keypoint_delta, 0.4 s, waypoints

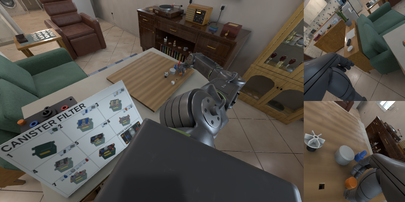R 222 540 694, 0 100 0, -23 0 97, 32, tips 13 17 104, 20 61 105, 5 62 105, -8 33 55, -18 33 50. L -523 161 -83, 0 100 0, 89 0 -45, 81, tips 13 10 103, 18 -89 104, 3 -90 105, -11 -90 102, -24 -88 86. Base. Head -63 52. Camera 1405, 0 78 62, 100 0 0

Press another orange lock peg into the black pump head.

R500501500498500507502499492t500504500i500496500m500496500r500500499l500500500 L500500500 B500500500 E501500
